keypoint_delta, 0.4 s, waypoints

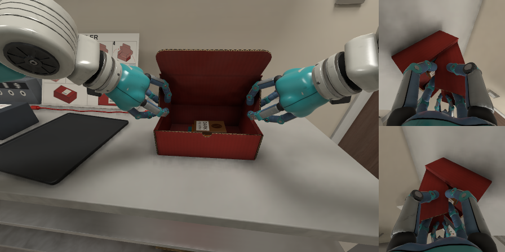R 153 139 303, -37 65 67, -68 30 -67, 23, tips 0 -17 122, 18 0 124, 0 19 124, -19 0 123. L -68 140 322, 49 64 59, -54 -31 78, 26, tips 0 21 122, 22 0 122, 0 -18 123, -19 0 123. Base. Head 6 32. Camera 1055, 0 52 85, 100 0 0

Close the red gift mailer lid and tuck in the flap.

R499495500528492523484517475t500482501i517500500m500517499r484500500 L502495500479495523507517476t500513501i513500501m500483500r483500500
